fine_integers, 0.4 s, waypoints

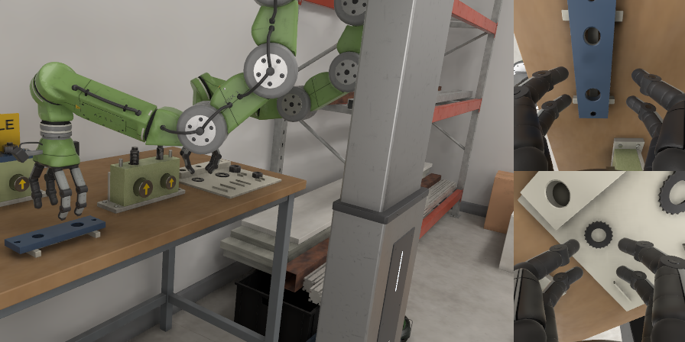R 524 -133 45, 0 0 -100, -56 -83 0, 42, tips 19 -29 147, 18 29 147, -18 29 146, -18 -29 147. L 436 414 68, 0 0 -100, 100 0 0, 70, tips 18 44 147, 18 -42 147, -18 -42 147, -18 43 147. Base. Camera -428 957 426, 54 -80 -25, -81 -58 9
52392,-13251,4492,30018,-9241,-29,4199,1859,-2906,14666,1842,2893,14683,-1842,2858,14630,-1842,-2881,14651,43626,41424,6792,22164,22248,-36,7006,1842,4357,14706,1842,-4249,14686,-1842,-4249,14686,-1842,4259,14684,0,0,0

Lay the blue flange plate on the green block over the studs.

52412,-13256,4470,30010,-9272,-27,4196,1859,-2847,14672,1842,2810,14677,-1842,2846,14648,-1842,-2888,14645,42517,42021,1670,22072,22346,-53,7028,1842,4340,14707,1842,-4284,14687,-1842,-4284,14687,-1842,4293,14685,16,1,-1
